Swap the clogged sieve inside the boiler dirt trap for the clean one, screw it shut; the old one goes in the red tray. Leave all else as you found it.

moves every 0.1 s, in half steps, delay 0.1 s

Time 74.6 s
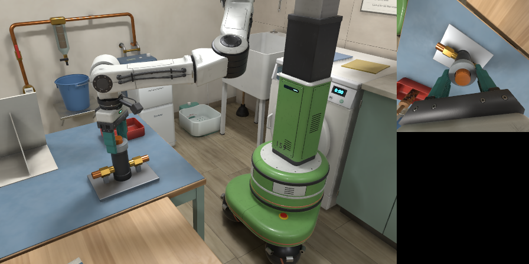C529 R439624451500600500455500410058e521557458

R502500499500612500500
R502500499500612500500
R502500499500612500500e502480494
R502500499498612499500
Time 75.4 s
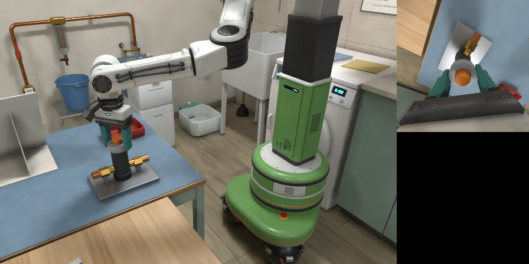C529 R440624451500600500409500542058e521551456

R501500498500514500500
R500498500499504502500
hold
R500498500500500500500
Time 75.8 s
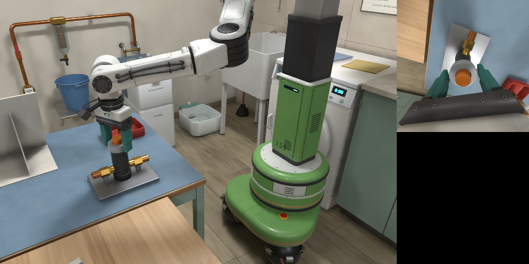C529 R440624451499600500412500548066e521550456

hold
hold
R500500500500454500500
R500500500500408500500
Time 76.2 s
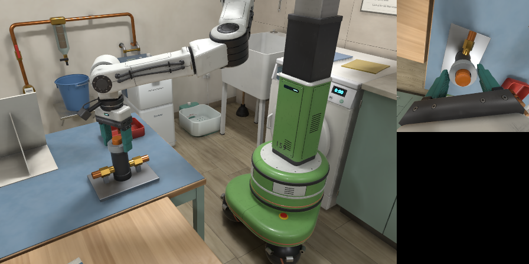C529 R440624451500600500407500537066e521551456

R500500500500388500500e503512503
R500498500500388500500
R502500501500388500500
R502500501500388500500e501514504
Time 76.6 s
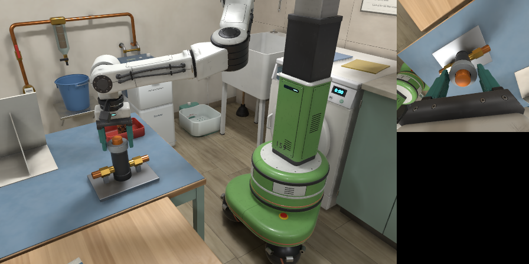C529 R440624451500600500410500457066e522554457

R500498500500388500500
R499498502500388500500
R500500500500388500500e503516505
R500500500500388500500
